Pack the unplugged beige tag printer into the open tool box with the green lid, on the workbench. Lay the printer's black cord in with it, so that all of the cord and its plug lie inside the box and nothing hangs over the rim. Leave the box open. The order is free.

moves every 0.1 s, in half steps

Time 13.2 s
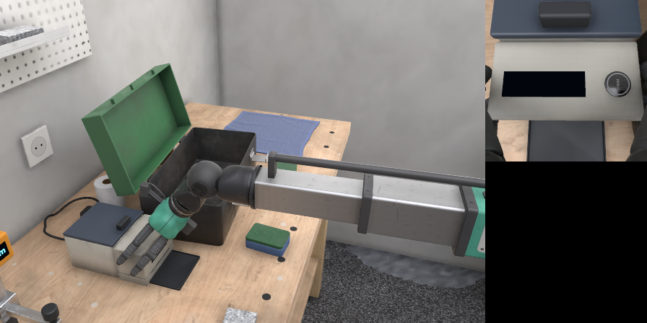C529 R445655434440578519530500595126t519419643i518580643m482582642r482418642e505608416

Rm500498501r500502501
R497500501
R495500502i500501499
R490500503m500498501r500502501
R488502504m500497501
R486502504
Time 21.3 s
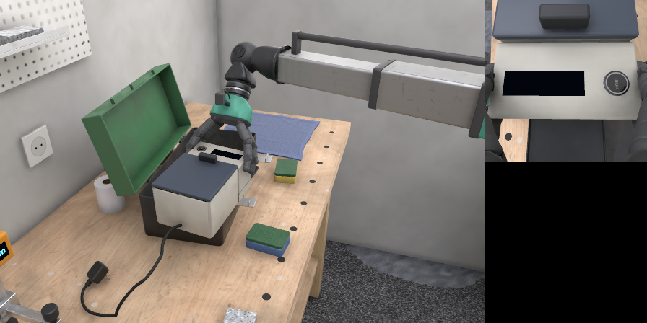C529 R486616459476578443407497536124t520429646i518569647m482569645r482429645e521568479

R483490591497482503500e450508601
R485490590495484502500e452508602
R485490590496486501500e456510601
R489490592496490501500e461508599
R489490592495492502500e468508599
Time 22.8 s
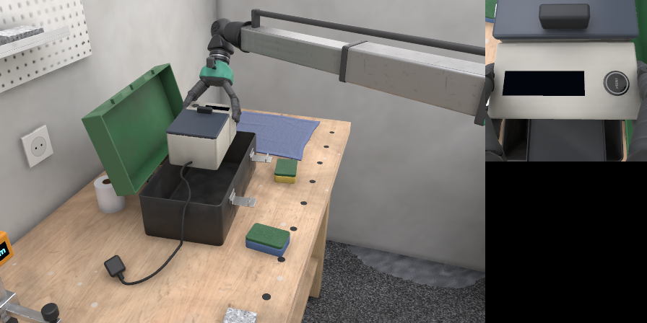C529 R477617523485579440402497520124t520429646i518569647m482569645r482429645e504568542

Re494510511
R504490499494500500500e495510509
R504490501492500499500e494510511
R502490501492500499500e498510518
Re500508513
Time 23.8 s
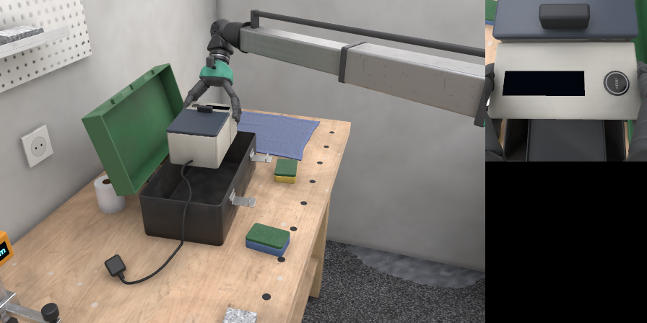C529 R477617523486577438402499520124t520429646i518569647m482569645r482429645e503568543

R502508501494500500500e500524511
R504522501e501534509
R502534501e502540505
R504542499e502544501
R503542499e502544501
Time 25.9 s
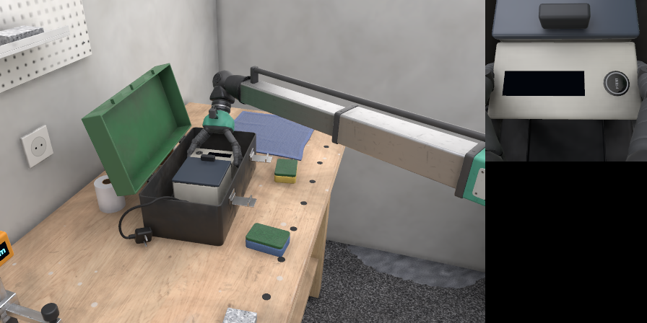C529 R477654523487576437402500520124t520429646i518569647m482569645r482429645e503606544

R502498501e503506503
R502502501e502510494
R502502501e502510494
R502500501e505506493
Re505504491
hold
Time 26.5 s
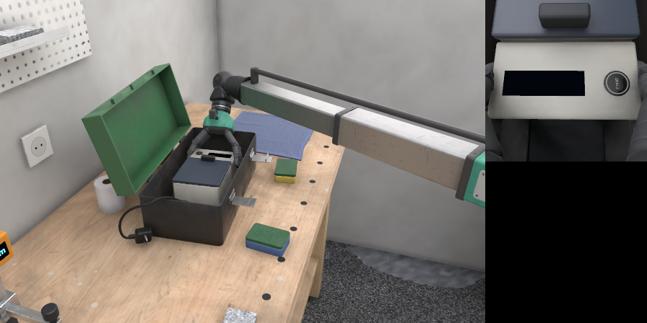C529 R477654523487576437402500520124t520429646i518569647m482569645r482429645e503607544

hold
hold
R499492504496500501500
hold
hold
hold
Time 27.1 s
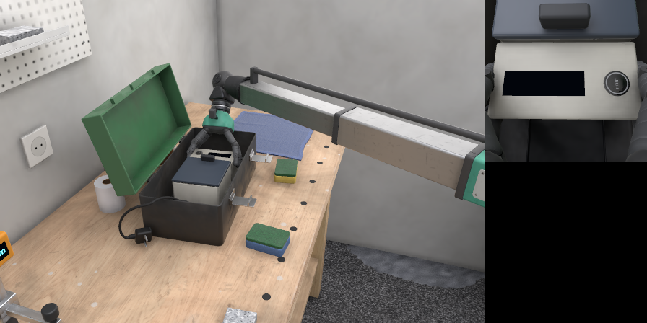C529 R477654523487576436402500520124t520429646i518569647m482569645r482429645e503607544

R501490503
hold
R502490501
hold
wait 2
R503500499500500500500t499530505i500451503m500455504r500545505
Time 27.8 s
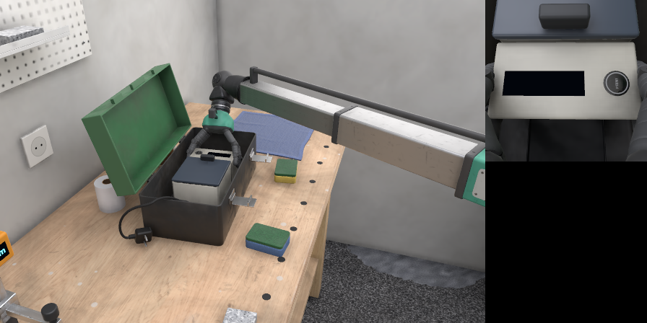C529 R477654524487576436402500520124t520429646i518569647m482569645r482429645e503607544

Rt500505502i500492503m500492503r500508503
Rt500499500i500501501m500501501r500499501
Rt500498500i500501501m500501501r500499501
Rt500498501i500501500m500501502r500500502
Rt499496499i500503498m500503500r500498500
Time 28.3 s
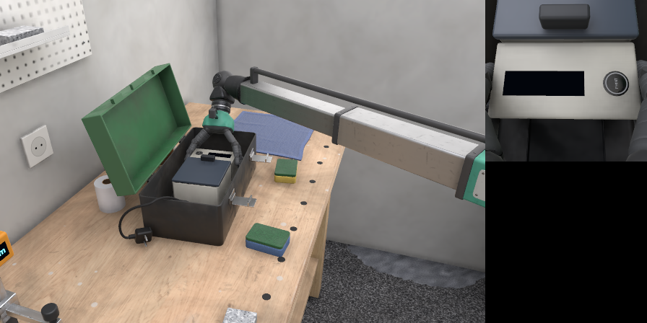C529 R477654523487576436402500520126t520425645i518575646m482576644r482422643e502607544

Rt499490494i500510493m500508496r500493497
Rt498491494i500512492m500507496
Rt499496497i500506496
Rt500501501i500500501m500501500r500500499
Ri500498502m500499501r500502501
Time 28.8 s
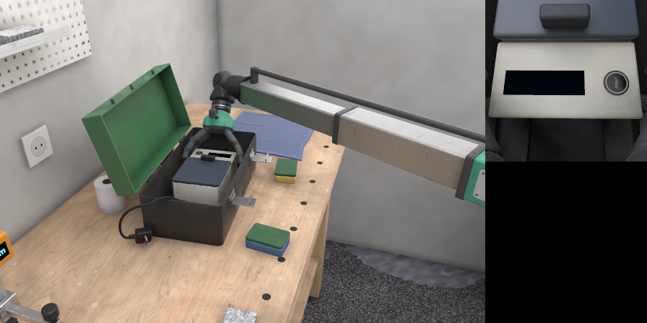C529 R477654523487576436402500520126t518416641i518584640m482585641r482416641e503607544

Rt500501501m500498501
hold
hold
R500498500
R500490500e500490500
R500478500e500478500
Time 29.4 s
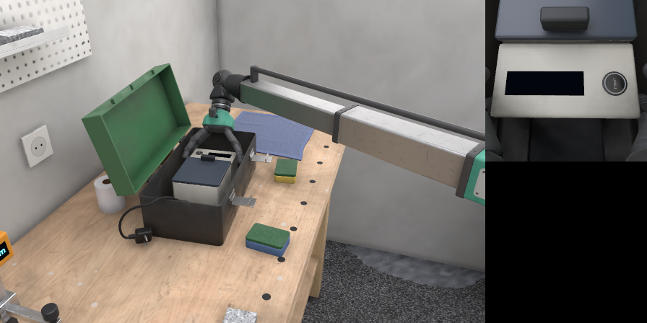C529 R477652523487576436402500520126t519417642i518583641m482582642r482418642e503606544

R500464500e500466500
R500454500e501458503
R500444500e501456504
R500444500e502456507
R500446500e501456503
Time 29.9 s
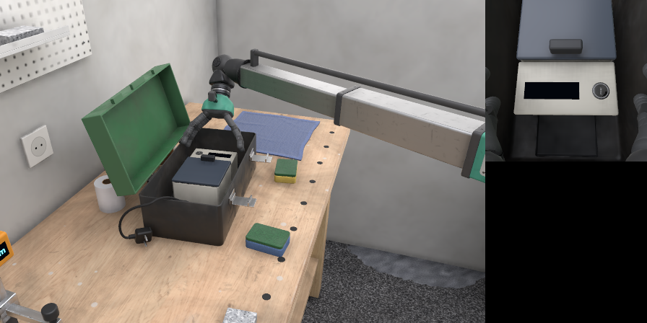C529 R477640523486575435402500520126t519417642i518583641m482582642r482418642e503595545

R501448498e500458500
R500448500e500458500
R500450500e500456500
R500450500e500456500
R498448499e500456500
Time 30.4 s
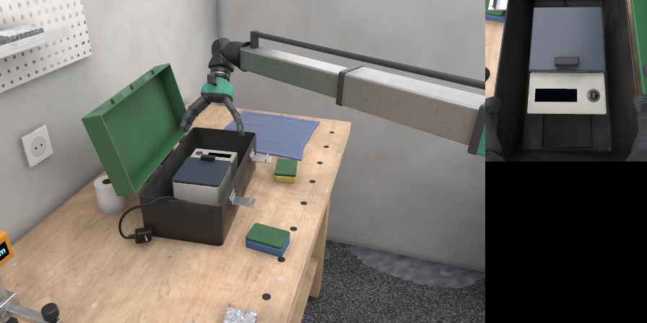C529 R477627523487575435402500520126t519417642i518583641m482582642r482418642e503583545

R498450499e500456500
R500450500e500456500
R500454500e501456498
R500462500e500456494
R500476500e500472494
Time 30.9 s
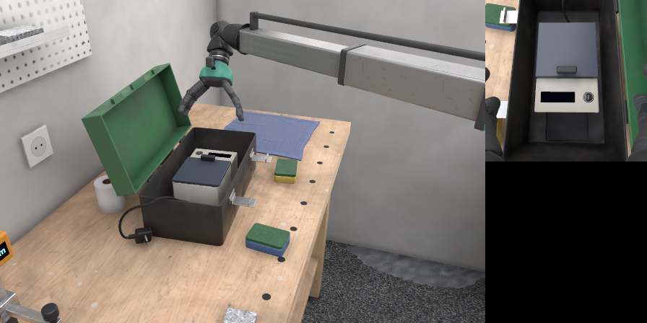C529 R477616523487576436402500520126t519417642i518583641m482582642r482418642e502570544

Re501490498
hold
R500500500
hold
hold
R497504484504494501500t500505503i500495503m500495503r500506503
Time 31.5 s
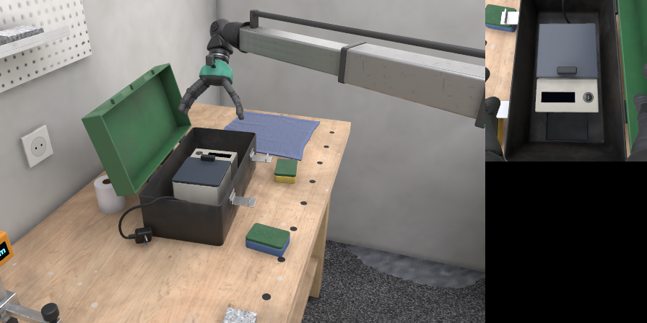C529 R477616523487576436402500520126t519417642i518583642m482582642r482418642e502569544

R492508468507486505500t500512505i500488505m500488505r500512505
R487510451511478506500i500488504r500512504
R486514442513472507500t500508502i500490502m500490502r500509502
R483516433514468507500t500504501i500489501m500488501r500512501
R482516430514468507500t500503500i500486500m500487500r500513500
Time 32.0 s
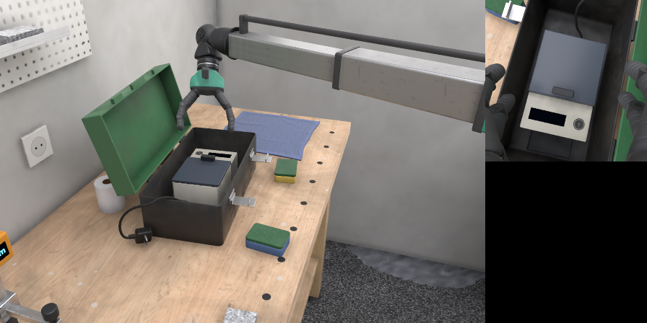C529 R474620508497582443400493495118t519431647i518565646m482564647r482436647e495569529

R482514430515466505500t500504500i500487500m500488500r500512500
R483514433514466503500t500509500i500487500m500488500r500512500
R483514435514466503500t500510500i500487500m500488500r500512500
R481516434514466503500t500510499i500487500m500488500r500512500
R480514436513466500500t500509499i500487500m500488500r500512500
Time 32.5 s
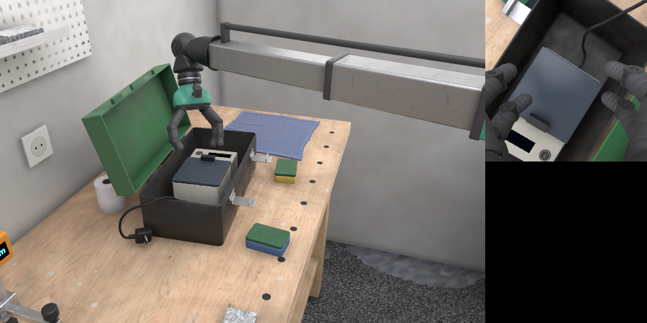C529 R469624490511589456408493463084t519444646i518544646m482546646r482454646e484569505

R481512438513464500500t500509500i500487500m500488500r500512500
R483510439513464498500t500510500i500488500m500488500r500512500
R483508441513466498500t500510500i500488500m500488500r500512500
R482508443514466496500t500510500i500489500m500488500r500512500
R481506445514466496500t500512500i500495500m500495500r500505500
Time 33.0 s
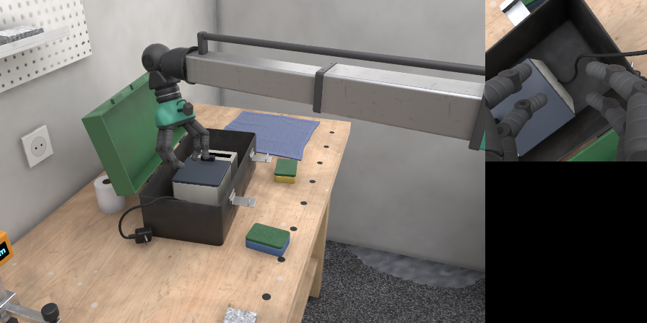C529 R465626474525593474425501434051t519460646i518527646m482528647r482472647e472569480

R481504447512466496500t500512500i500496500m500495500r500505500
R480502448513466494500t500512500m500497500r500503500
R479500450513466494500t500503500i500494499m500494499r500506499
R477498452513466494500t500517495i500473490m500473490r500527490
R473496455513466494500t500503500i500499500m500498500r500502500
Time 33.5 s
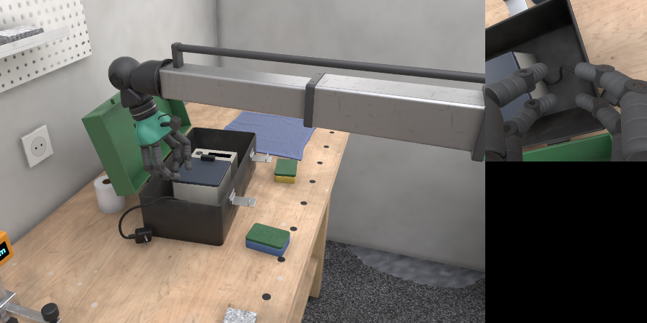C529 R459626461535593495451514414016t519479644i518511642m482512642r482488642e461569457

R471496456513466494500t500516495i500484493m500483493r500517493
R468494457513466494500t500496502i500514504m500513504r500486504
R465492460513466494500
R458492464513464494500t500492503i500514505
R454492467511464493500
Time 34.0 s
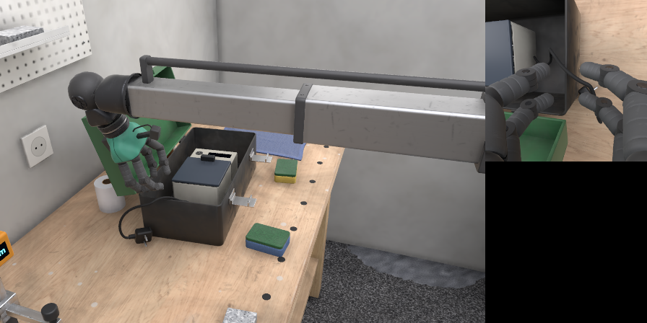C529 R449624451538590519483527405030t519476646i518523646m482522646r482477646e450569434

R454492473508468494500r500498501
R457494478506472496500
R463496485505476498500
R472498490503482499500
R484500497502490501500
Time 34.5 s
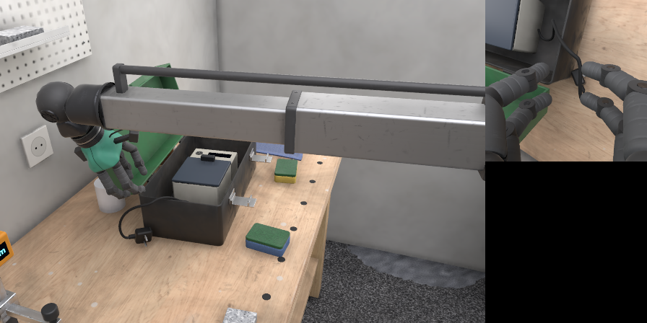C529 R439623447535588532506532405032t519476646i518524647m482523646r482476647e442569422

hold
R500500500500500500500
hold
R500502500
R502510501e500510500
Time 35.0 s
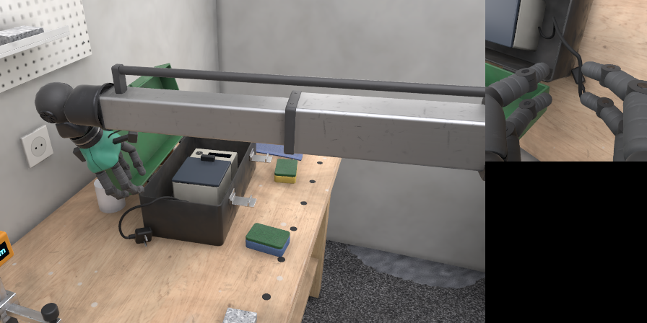C529 R439623447535588532506532405032t519476646i518524647m482523646r482476647e441569421

R500526500e500526500
R500542500e502538501
R500552500e503544503
R500554500e505544504
R500552500e501544503
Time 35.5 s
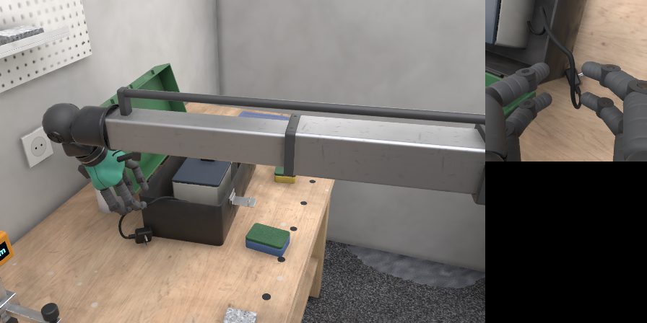C529 R439635447534589531506531405032t519476646i518524647m482523646r482476647e442579422

R500542500e496544499
R500526500e497528497
hold
hold
hold
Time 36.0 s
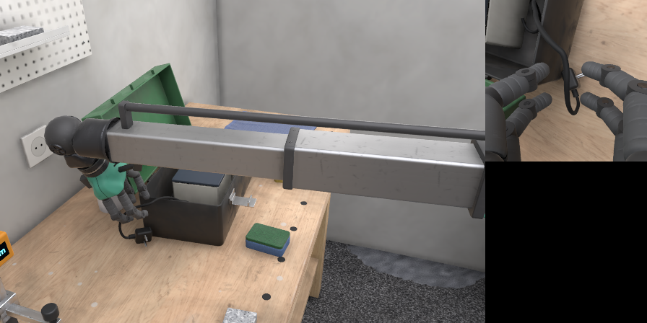C529 R439639447535588532506532405032t519476646i518524647m482523646r482476647e441585421

hold
Rt500505500i500495500m500496500r500505500
hold
Rt500505500i500495500r500506500
Rt500505500i500495500m500496500r500506500
Rt500505500i500495500m500496501r500505500
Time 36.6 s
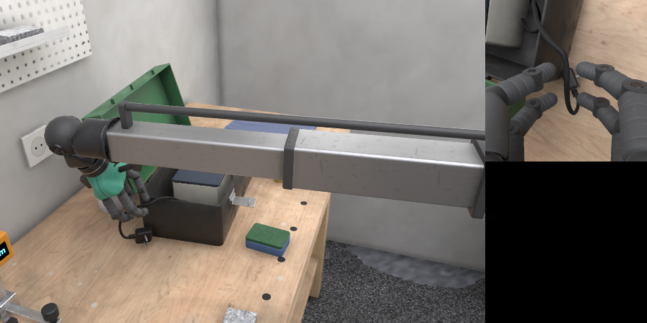C529 R439639447535588532506532405018t519483646i518517647m482518646r482483647e442585421

Rt500505500i500495500r500506500
Rt500505500i500494500m500495500r500506500
Rt500505500i500495500m500494500r500506500
Rt500505500i500494500m500494500r500506500
Rt500505500i500494500m500495500r500506500
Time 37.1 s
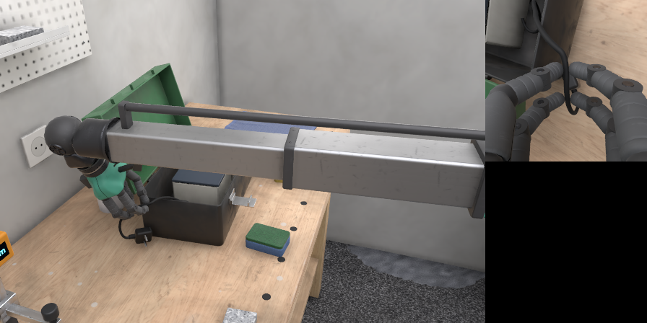C529 R439639447535588532506532405004t519490647i518511647m482512647r482491647e442585421

Rt500505500i500494500m500494500r500506500
Rt500506499i500493499m500493499r500507499
Rt500508499i500497499m500492499r500508499
Rt500504498i500495498m500495498r500505498
Rt500511495i500484493m500484493r500516493
Rt500517491i500473487m500475487r500525486
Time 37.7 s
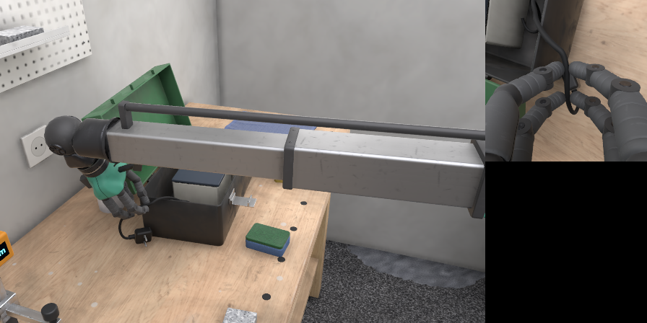C529 R439639447535588532506532405003t519492648i518510648m482511649r482492649e442585421

Rt500522489i500468483m500469483r500531482
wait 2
R505504498500496506500
R510510497501494515500
R514510496501490522500
R517512495502486526500
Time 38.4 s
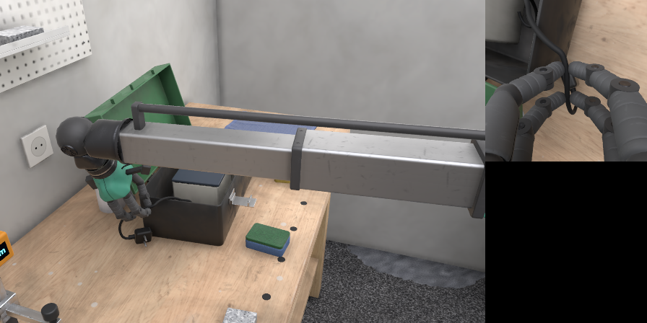C529 R440641446525591534507533406002t519492648i518510648m482511648r482492649e449585420

R519510494502484530500
R521504495503484533500
R523500495503484533500
R523494495505484534500
R521488495507484534500
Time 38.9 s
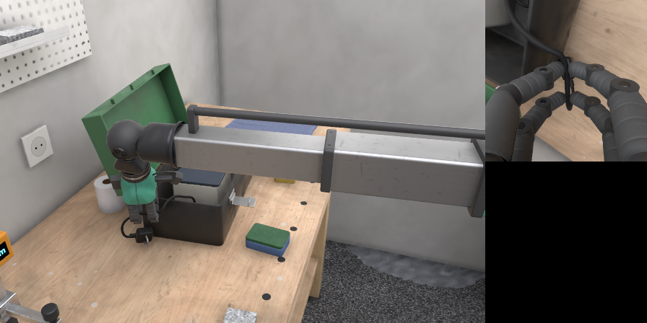C529 R445642445492592538511539408002t519492648i518510648m482511648r482492649e474585415

R521484495508486532500
R521480495508486532500
R521474495507488534500
R523468495506490536500
R523466495504492537500
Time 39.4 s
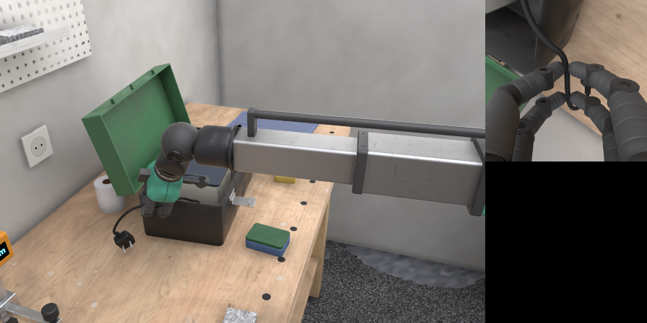C529 R450635443459581541507548413002t519492648i518510648m482511648r482492649e499585412

R524464498502496537500
R523462502498500537500
R522460503494502536500
R521460505492504535500
R521462507490504535500
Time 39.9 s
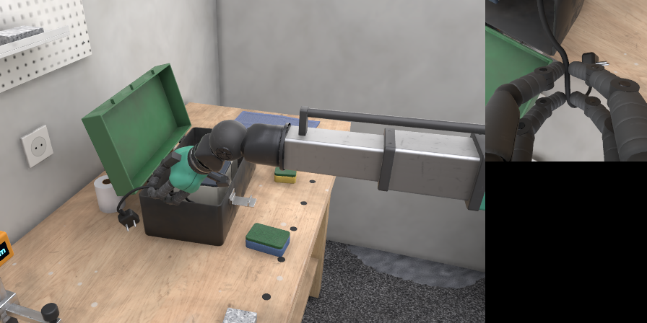C529 R455624444434564539491545411002t519492648i518510648m482511649r482492649e519585412

R522466510486504533500
R524468515482506532500
R526470517479506531500
R525474519475504529500
R527478524474502527500
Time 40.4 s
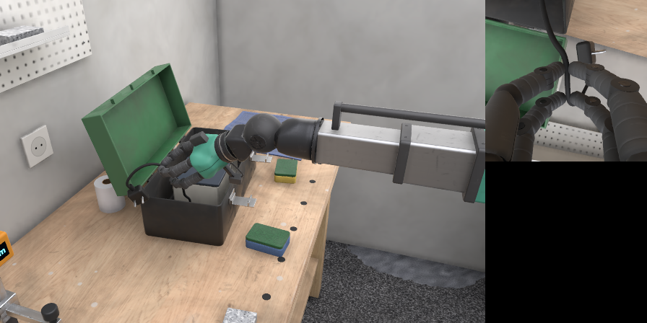C529 R461616447420550533476523406002t519492648i518510648m482511649r482492649e534585419

R531482532471500522500
R534486537469500517500
R532488541468500514500
R532488541466498513500
R531488538468498512500
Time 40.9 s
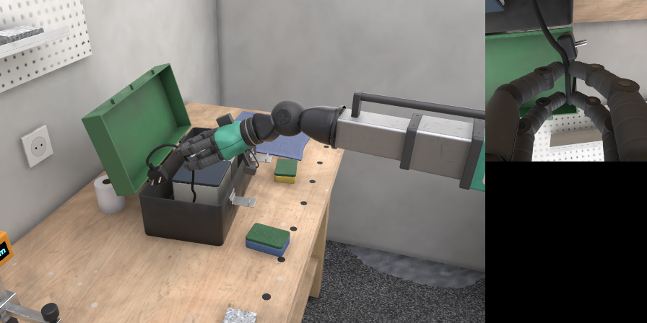C529 R470612457412544519475490404002t519492648i518510648m482511648r482492648e546585434

R527488533471498511500
R521490524476500507500
R515492518483500505500
R507496509492500504500
hold
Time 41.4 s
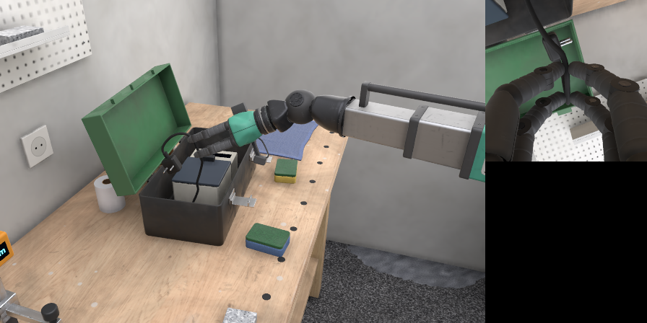C529 R474610464409540510477471407002t519492648i518510648m482511648r482492648e551585444

hold
R503498499
hold
hold
hold
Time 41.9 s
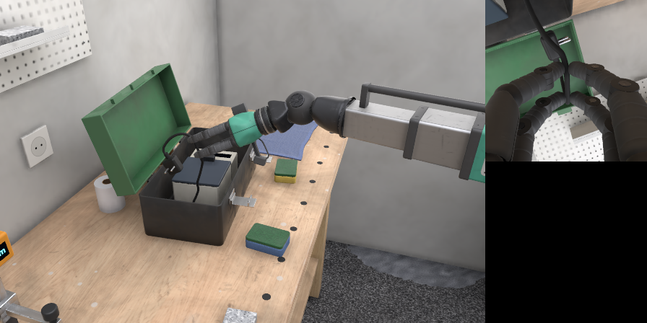C529 R475610463409540510477471407002t519492648i518510648m482511648r482492648e552585444

hold
R501498498498500499500
hold
hold
hold
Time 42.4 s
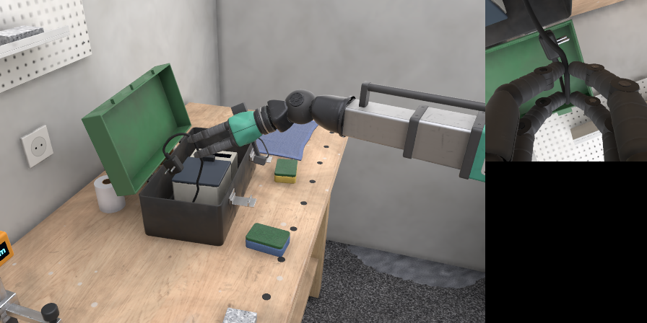C529 R474610463409541510477470407002t519492648i518510648m482511648r482492648e551585444

hold
hold
hold
hold
hold
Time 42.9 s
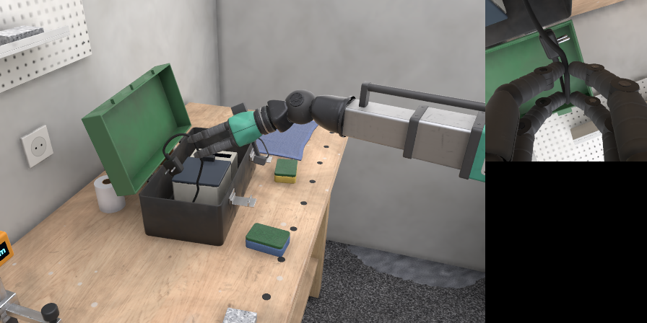C529 R474610463409541510477470407002t519492648i518510648m482511648r482492648e551585444

hold
R503510499495502496500
R501520498488504492500
R499528497481508487500
R499534497478510484500
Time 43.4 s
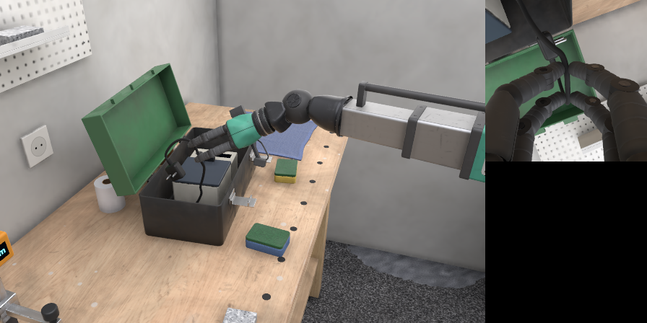C529 R474614463412547509471464411002t519492648i518510648m482511648r482492648e550585444

R499538497475512481500
R499540497473514480500
R497540497473516480500
R497538497475516481500
R497536497476518479500
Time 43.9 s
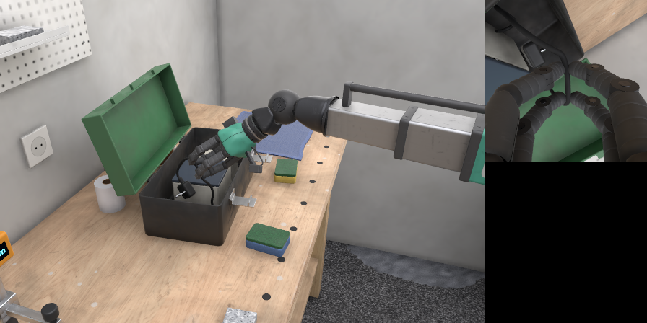C529 R474625462423564507453451427002t519492648i518510648m482511648r482492649e543585445

R499532497476518479500
R498530499475518481500
R496528501474520483500
R496526501476522483500
R497522501476522483500
